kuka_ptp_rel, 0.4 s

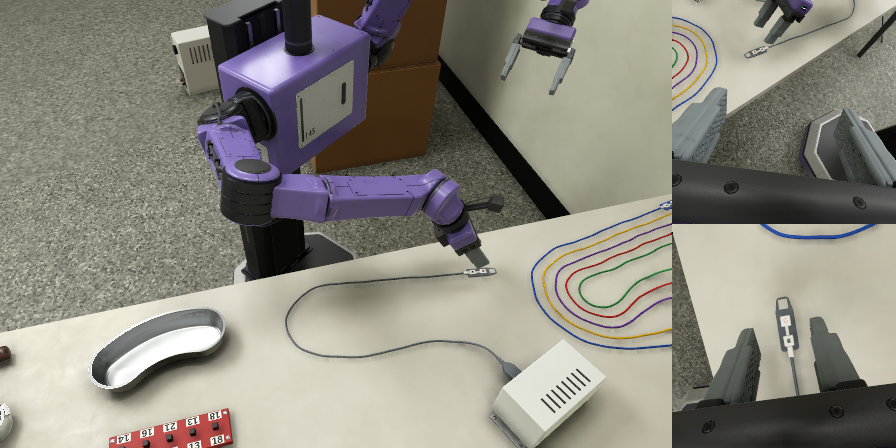R joints 111 36 65 100 -73 -49 -148, 583 -48 876, 39 40 -83, 72 -70 0, 45. L joints 156 -13 -37 93 112 -128 106, 494 241 1111, 10 -75 -65, -99 -15 3, 94. Torso joints 636. Base. Camera 782 -755 1672, -44 53 -73, 77 64 0

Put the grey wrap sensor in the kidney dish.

R: PTP_REL {A1 -1.94, A2 -1.94, A3 -0.71, A4 -1.91, A5 -1.86, A6 2.02, A7 -0.06}
R: GRIP(41.9)
L: PTP_REL {A1 -0.12, A2 0.10, A3 0.00, A4 -0.15, A5 0.00, A6 0.01, A7 0.03}
